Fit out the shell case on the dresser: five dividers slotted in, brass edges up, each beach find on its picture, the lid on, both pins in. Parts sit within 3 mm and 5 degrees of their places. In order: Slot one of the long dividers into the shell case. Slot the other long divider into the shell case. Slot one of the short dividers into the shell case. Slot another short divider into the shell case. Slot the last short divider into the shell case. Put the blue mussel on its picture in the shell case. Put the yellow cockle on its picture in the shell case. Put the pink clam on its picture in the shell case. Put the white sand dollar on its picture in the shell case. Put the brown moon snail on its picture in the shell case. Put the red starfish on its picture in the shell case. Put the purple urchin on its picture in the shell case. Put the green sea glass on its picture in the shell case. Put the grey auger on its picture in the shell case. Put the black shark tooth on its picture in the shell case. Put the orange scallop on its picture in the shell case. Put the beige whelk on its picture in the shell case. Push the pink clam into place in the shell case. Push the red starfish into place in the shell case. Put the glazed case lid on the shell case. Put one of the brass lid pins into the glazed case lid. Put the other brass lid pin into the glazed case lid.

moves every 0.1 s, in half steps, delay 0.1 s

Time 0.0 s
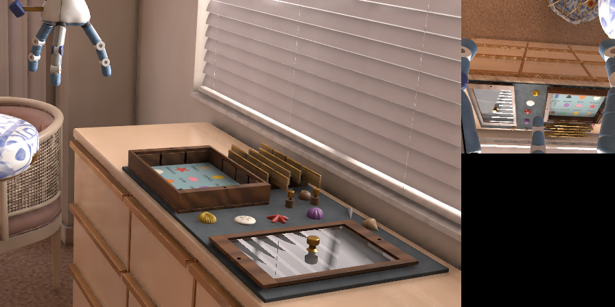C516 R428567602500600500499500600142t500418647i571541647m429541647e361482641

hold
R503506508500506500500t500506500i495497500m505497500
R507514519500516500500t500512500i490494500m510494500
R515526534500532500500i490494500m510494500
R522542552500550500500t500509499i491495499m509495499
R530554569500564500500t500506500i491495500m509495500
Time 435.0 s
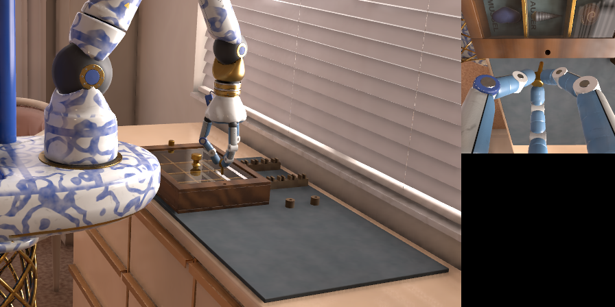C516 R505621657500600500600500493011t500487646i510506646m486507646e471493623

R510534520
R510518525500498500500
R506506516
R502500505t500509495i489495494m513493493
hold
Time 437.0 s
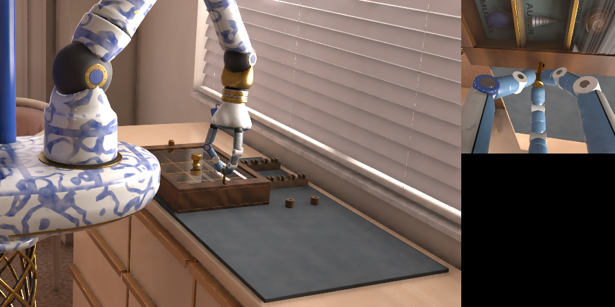C516 R507628662493598481600505493010t500488645i510507645m486508646e478503636

R499514502t500508497i491494495m514493493
hold
hold
hold
R501496498505500498500
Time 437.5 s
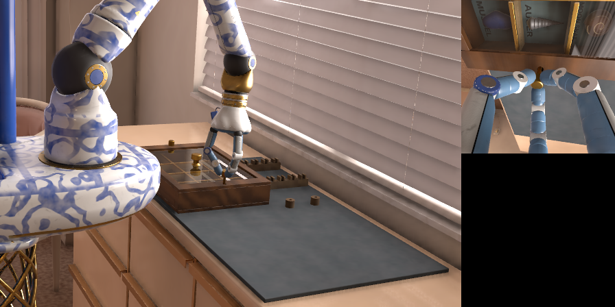C516 R507630663493598481600506493010t500488646i509506645m486508646e478504637

R499492497513500495500
R499490497519500493500
R499490497520500494500
R498490499518500495500
R500492500513500495500
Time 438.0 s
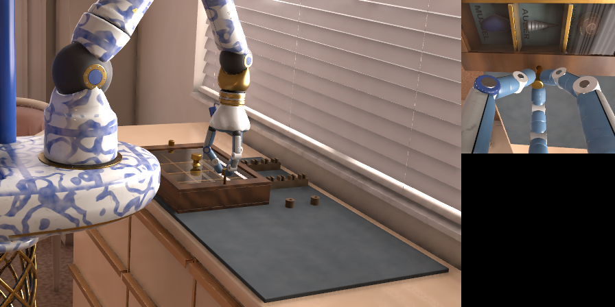C516 R507628662497600493600502494010t500488646i510506645m487508646e477500632

R500496500508500497500
Rm513491492
hold
hold
R501498503495500502500t499509495i491496495
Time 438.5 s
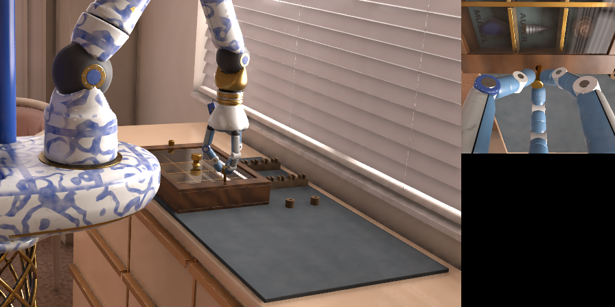C516 R507627663500600500600500494010t500488646i510506645m487508646e476498629

R500498504489500504500
R497498505483500503500
R497498507480500504500
R498496508483500503500
R500498504488500503500
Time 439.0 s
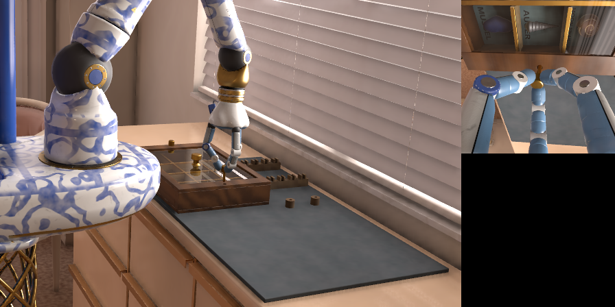C516 R506627663497599489600503494010t500488646i510506645m487508646e476500634

R499498502492500503500
R499500502
R500504500
R500508500
R500510500t499509495i492496496m512490492
